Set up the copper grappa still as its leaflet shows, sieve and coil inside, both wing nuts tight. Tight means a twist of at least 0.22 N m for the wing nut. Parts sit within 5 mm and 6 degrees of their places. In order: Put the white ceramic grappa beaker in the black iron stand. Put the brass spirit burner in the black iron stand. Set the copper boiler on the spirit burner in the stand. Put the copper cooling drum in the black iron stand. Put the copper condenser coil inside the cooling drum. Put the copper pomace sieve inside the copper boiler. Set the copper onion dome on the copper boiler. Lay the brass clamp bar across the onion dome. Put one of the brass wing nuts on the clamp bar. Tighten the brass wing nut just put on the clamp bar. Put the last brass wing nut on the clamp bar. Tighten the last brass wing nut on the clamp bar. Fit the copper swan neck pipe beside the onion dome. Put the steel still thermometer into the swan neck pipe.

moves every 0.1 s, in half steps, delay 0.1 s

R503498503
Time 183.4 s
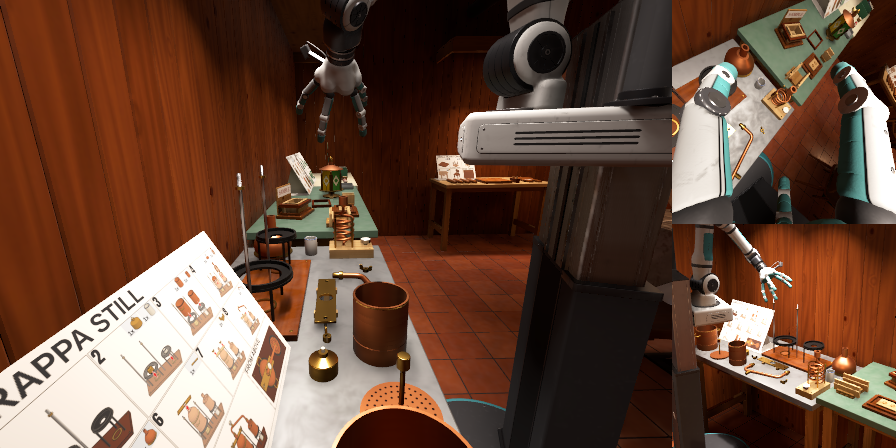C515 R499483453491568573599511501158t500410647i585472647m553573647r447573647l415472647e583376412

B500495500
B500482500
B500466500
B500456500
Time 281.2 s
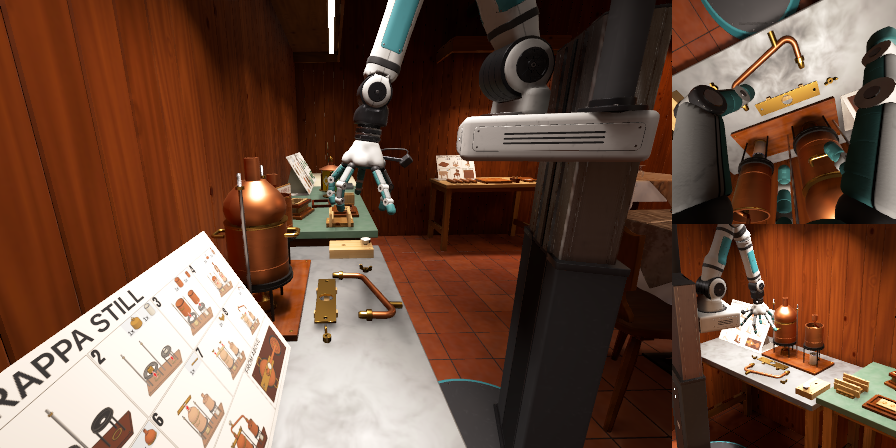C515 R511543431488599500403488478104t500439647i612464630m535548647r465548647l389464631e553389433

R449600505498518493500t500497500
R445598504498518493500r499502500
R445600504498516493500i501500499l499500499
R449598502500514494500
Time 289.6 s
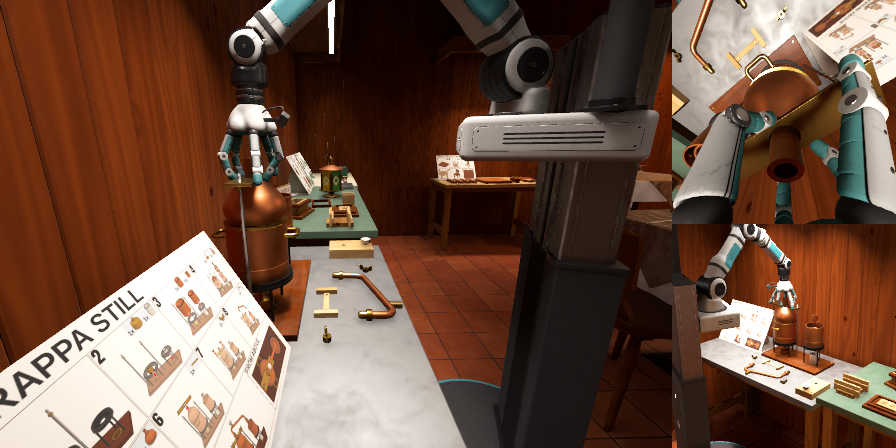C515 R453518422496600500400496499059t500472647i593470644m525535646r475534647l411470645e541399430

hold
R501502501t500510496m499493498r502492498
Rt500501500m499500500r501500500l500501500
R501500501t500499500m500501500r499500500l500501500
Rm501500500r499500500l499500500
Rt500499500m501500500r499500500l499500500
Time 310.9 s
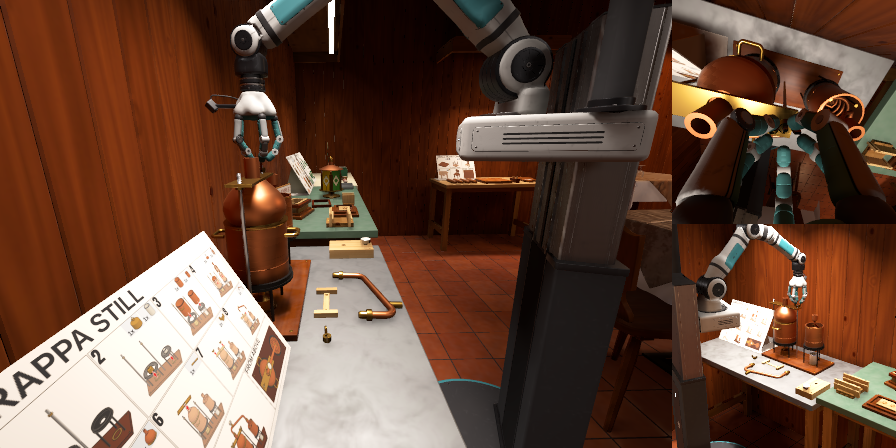C515 R451508445500600500546500589031t500478647i521493646m514519647r485520647l478493647e542398440

R504496501500400500500r501499500
R504496501500398500500
R504496501499398501500
R506496503499398501500
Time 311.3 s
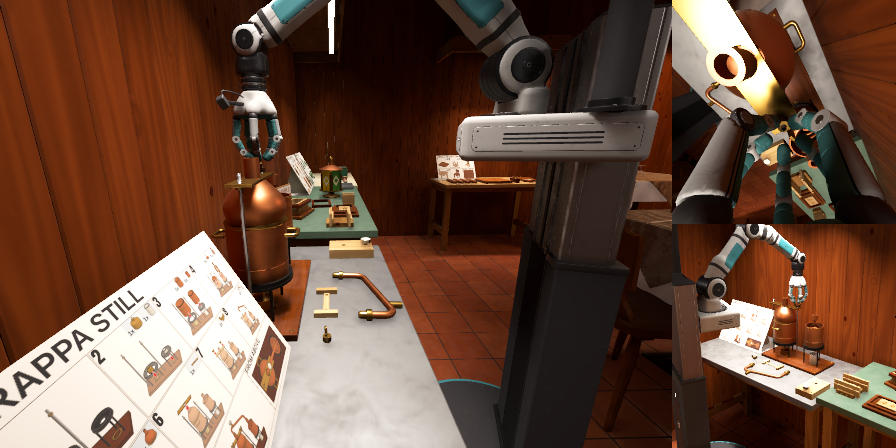C515 R451508445500600500471500596029t500478647i521493646m513518646r486518647l478493647e542398440

R504498504500398500500
R503498503500400500500
R501498501500400500500
R501498501500398500500
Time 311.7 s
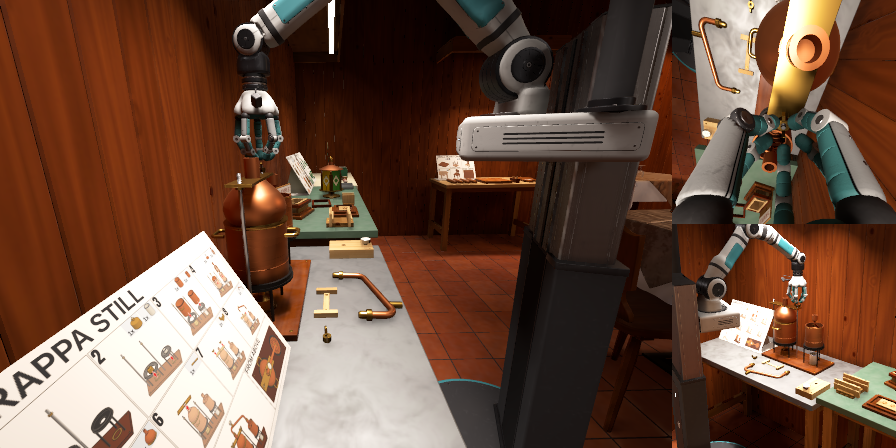C515 R452508446500600500412500548029t500478647i521493646m513518646r486518647l478493647e542398440

R504498501500398500500
R504498501500400500500
R504498501500400500500
R503498500500398500500
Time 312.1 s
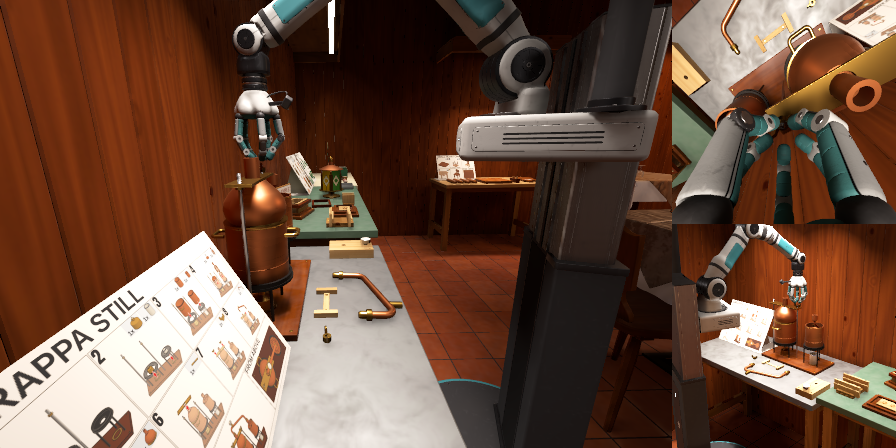C515 R452508446500600500404500473029t500478647i521493646m513518646r487518647l478493647e542398440

R503498500500398500500
R504498501500398500500
R504498501500398500500
R506500503500400500500
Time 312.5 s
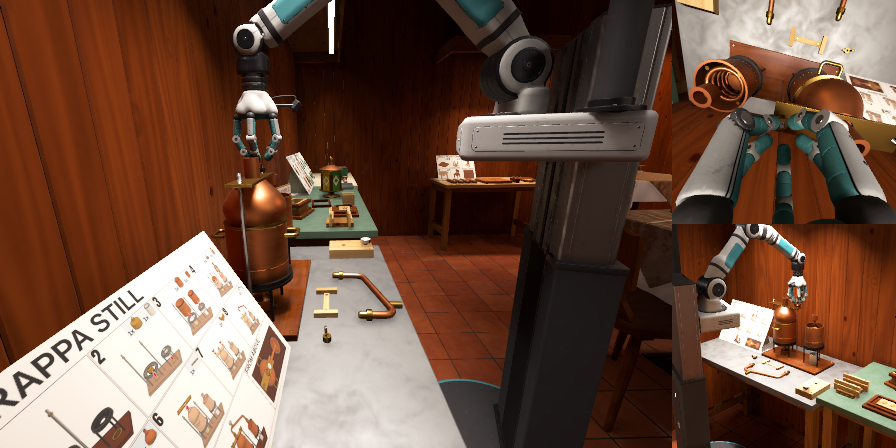C515 R452508446500600500451500413029t500478647i521493646m513518646r487518647l478493647e542398440

R506500503500400500500
R506500503500398500500
R506498503499398501500
R506498503499398501500
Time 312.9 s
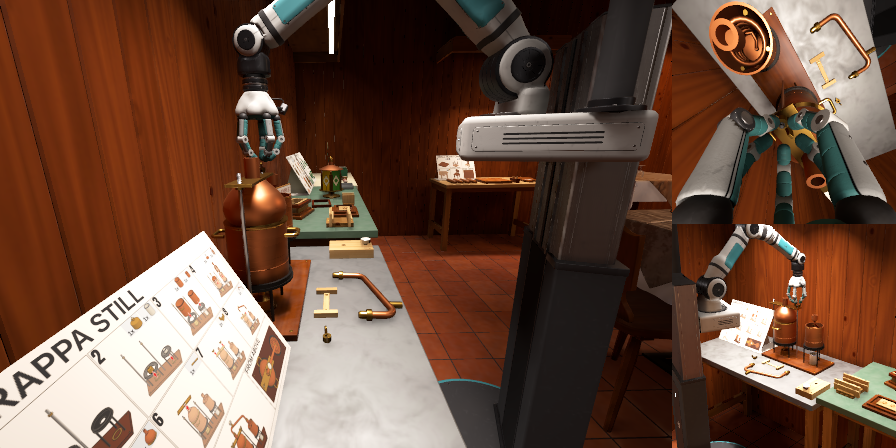C515 R452508446500600500527500404029t500478647i521493646m513518646r487518647l478493647e542397440

R504500504500400500500
R506502505500400500500
R504504504500414500500
R504508504500454500500
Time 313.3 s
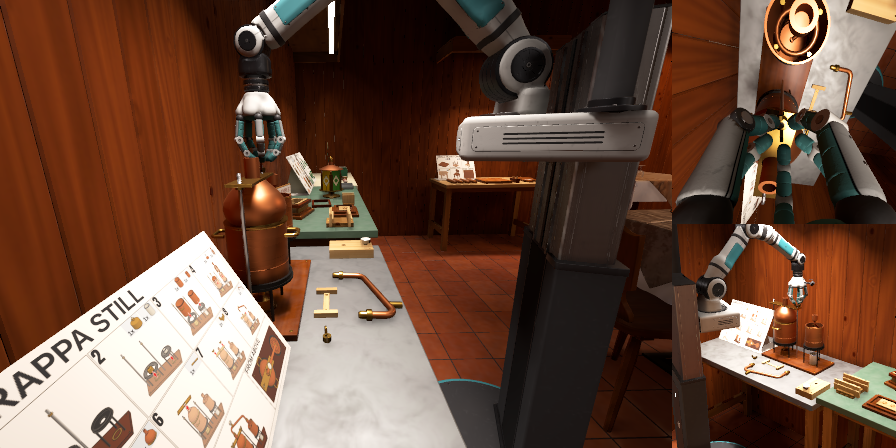C515 R453509446500600500586500448029t500478647i521493646m513518646r487518647l478493647e542397440

R503516503
R503524503
R503524500499516501500
R503514497500556503500
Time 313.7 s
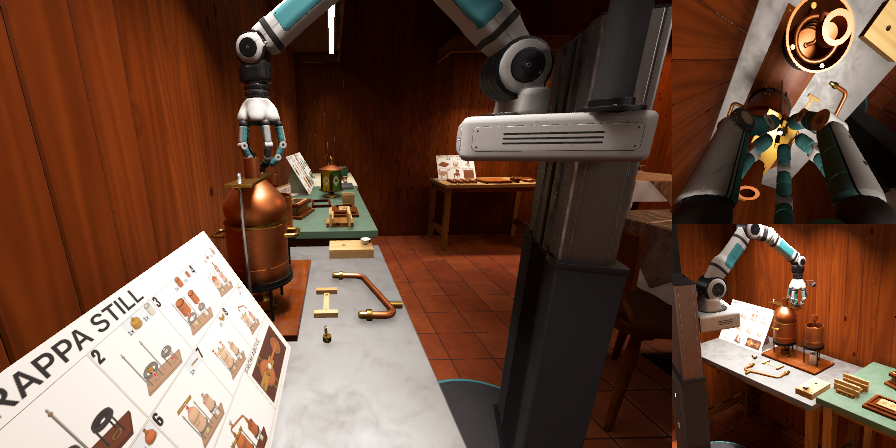C515 R453513447501600500591499458029t500478647i521493646m513518646r487518647l478493647e541399440

R503502497501590501500
R501498496500600500500
R500498497500600500500
R500498497500602500500r498498500
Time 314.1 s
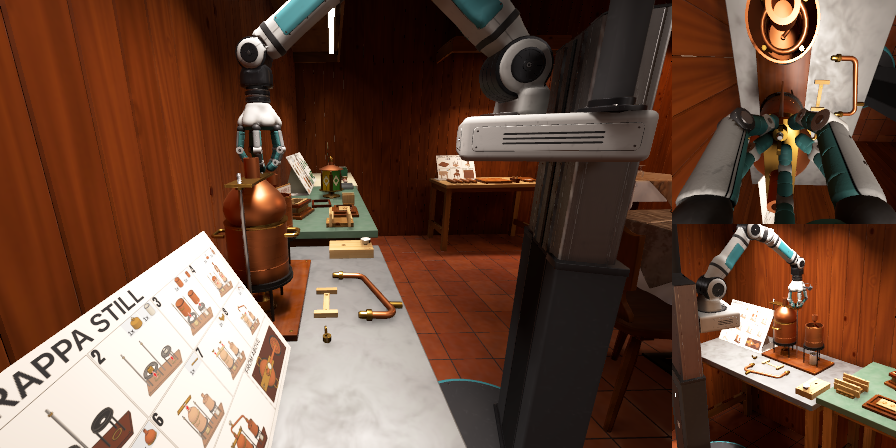C515 R453515446500600500546500411030t500477647i521493646m513518646r488519647l478493647e540399440

R500498497500602500500
R499498499500602500500
R497498500500602500500r498498500
R499498501500602500500
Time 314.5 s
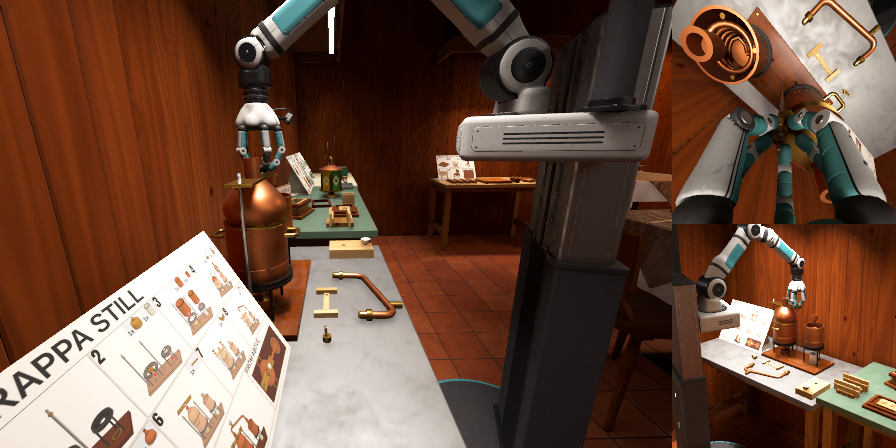C515 R452515445500600500470500405030t500477647i521493646m513518646r487519647l478493647e540400440

R499498501500600500500t500501500r498497500
R499498501500600500500
R499498504500602500500
R499498504500602500500
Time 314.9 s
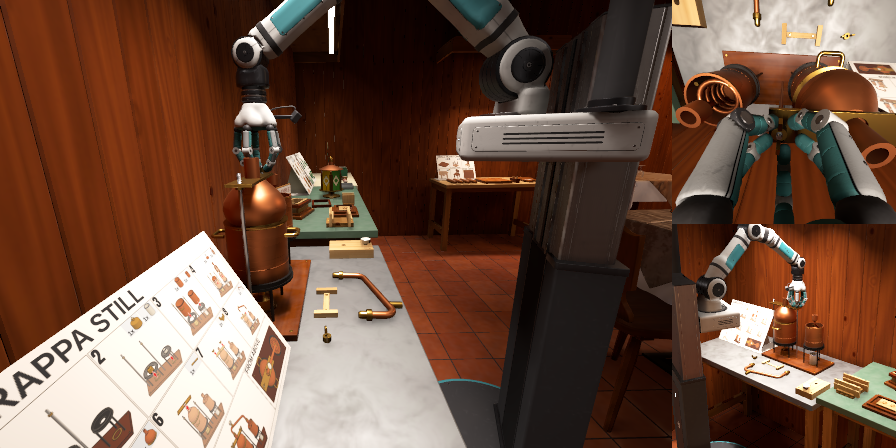C515 R451515445500600500412500453030t500477647i521493646m513518646r486518647l478493647e539401440

R500498506500602500500r500498499
R500498506501602501500t500501499
R502498504501602501500
R503498506499600501500
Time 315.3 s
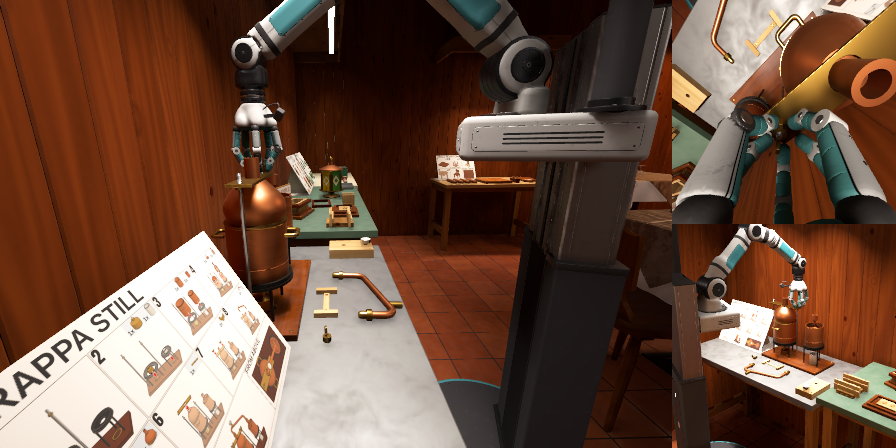C515 R450515446500600501404500529030t500477647i521493646m513518646r486518647l478493647e539401440

R503498506499600501500
R503498506500602500500
R506498505500602500500t500501500r501498499
R506498505500602500500
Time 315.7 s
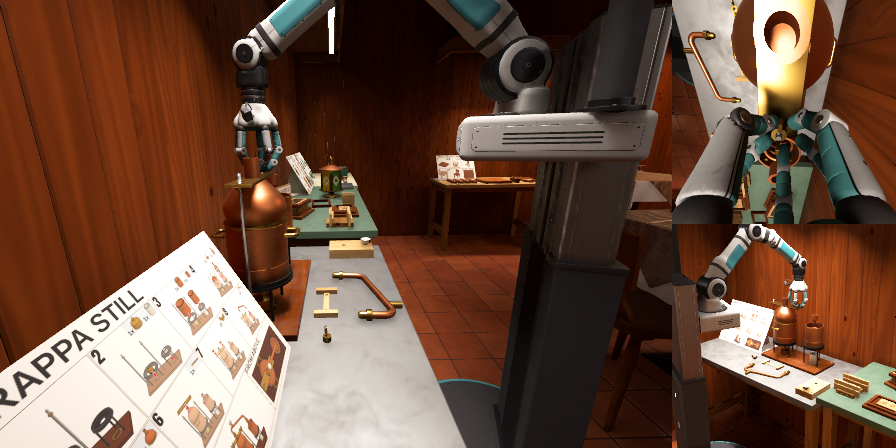C515 R450515447500600500452500588030t500477646i521493646m513518646r486518647l478493647e539401441

R506498505500602500500t500501500
R506498503500602500500
R506498503501602501500
R506498503501600501500
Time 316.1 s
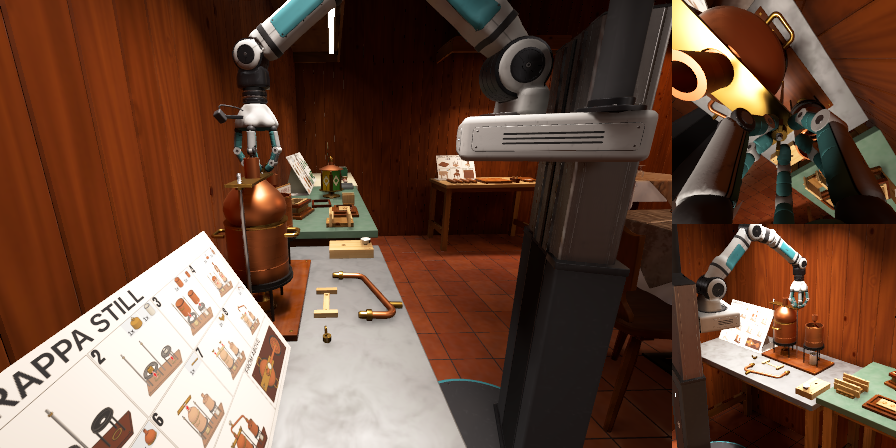C515 R451515448501600500527500596029t500478647i521493646m513518646r487519647l478493647e539401441

R507498501499600501500r501497498
R507498501499602501500r501496498
R506498500500602500500
R507496498500596500500
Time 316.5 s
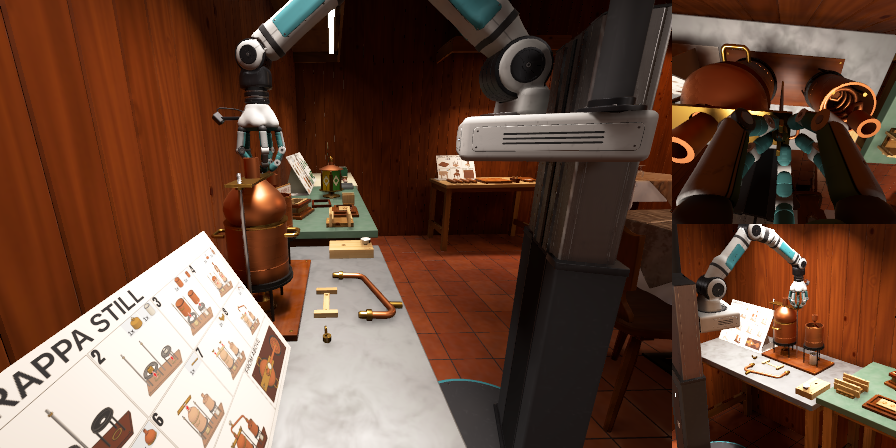C515 R452515448500600500587500550029t500478647i521493646m513518646r487519646l478493647e540400441

R506496500500562500500
R503498500500524500500
R501498501r500496499
hold
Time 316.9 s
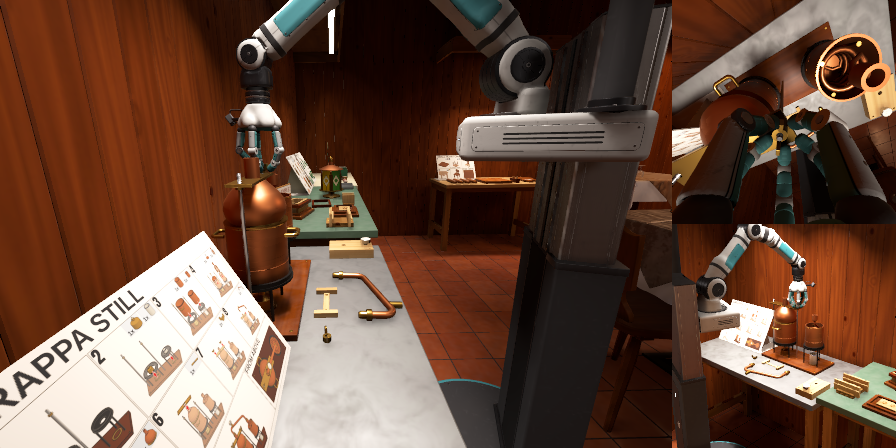C515 R453515447500600500599500514029t500478647i521493646m513518646r487519646l478493647e540400441

R501494501t500499500
R501476501r500495499
R501458501500494500500
R501466501500460500500
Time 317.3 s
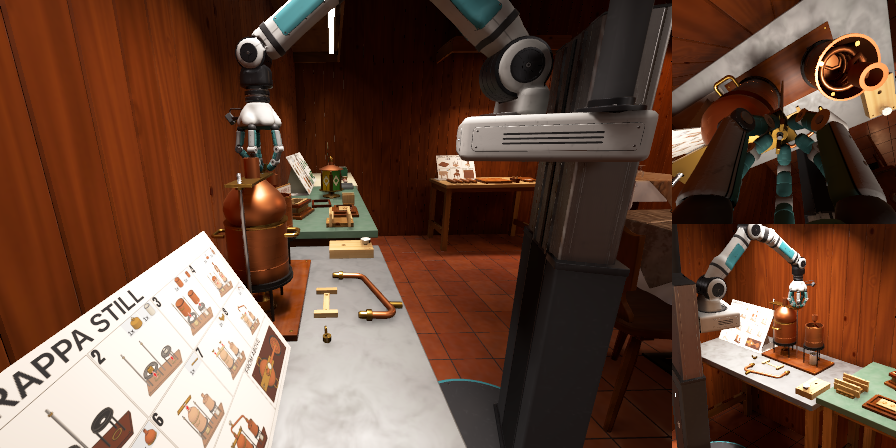C515 R452512447500600500599500515029t500477647i521493646m513518646r487518646l478493647e542398441

R501484501500420500500r500498500
R499496501500400500500r500502500
R499496501500398500500r500503501
R501496501500398500500r500503501
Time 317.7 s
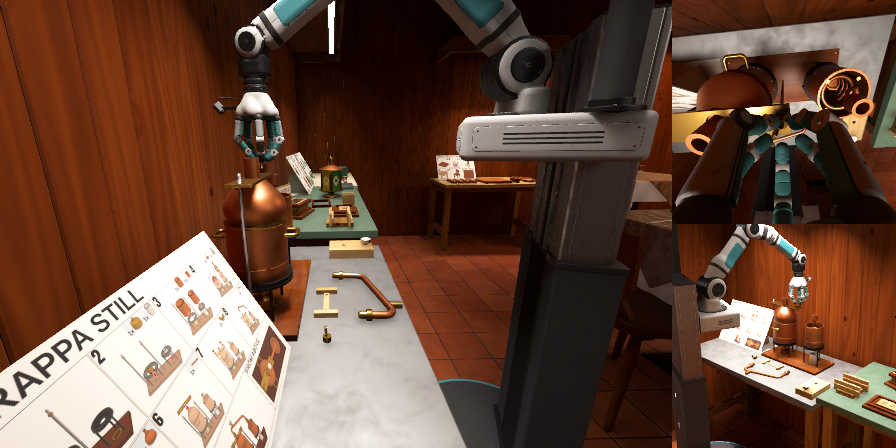C515 R452509447500600500573500568028t500477647i521493646m513518646r487515646l478493647e542398440

R500496500500396500500
R500496500500396500500
R501496499500396500500r500501500
R503496500499396499500
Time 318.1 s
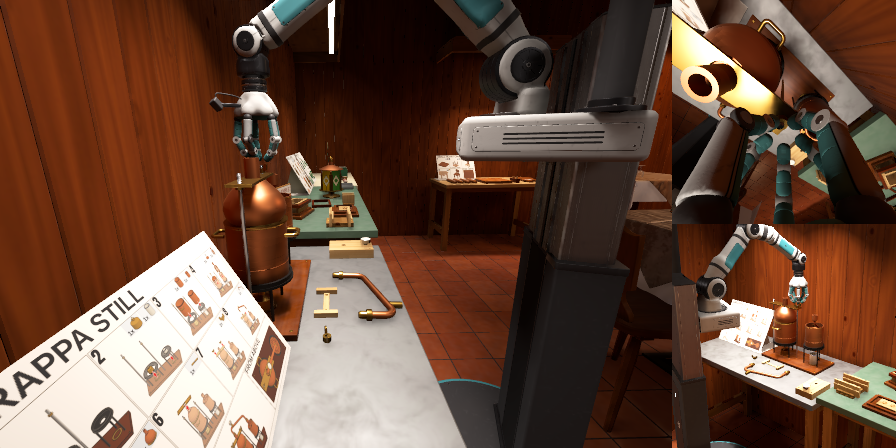C515 R451508447500600501503499600029t500477647i521493646m513518646r487517647l478493647e542398440

R503498500499398499500
R503498500499398501500
R503498500499396501500
R504496501500396500500
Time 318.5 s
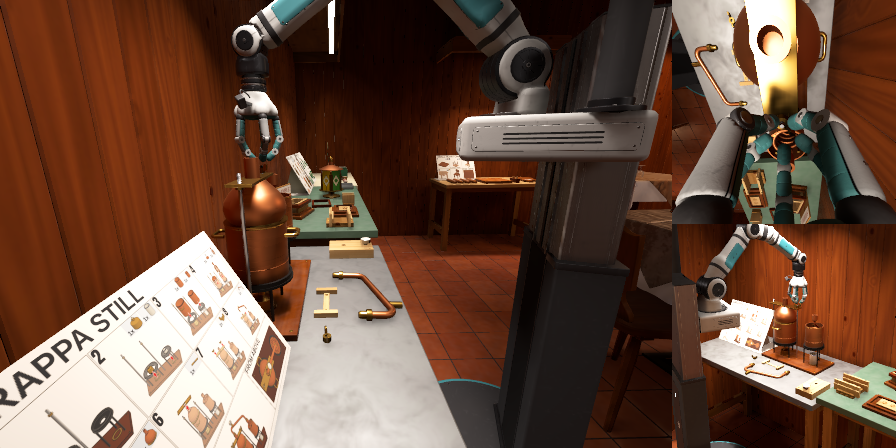C515 R451508447500600500431500572029t500477647i521493646m513518646r487518647l478493647e542398440

R504496501500398500500
R503498500500398500500
R501498501500396500500
R501498501500396500500
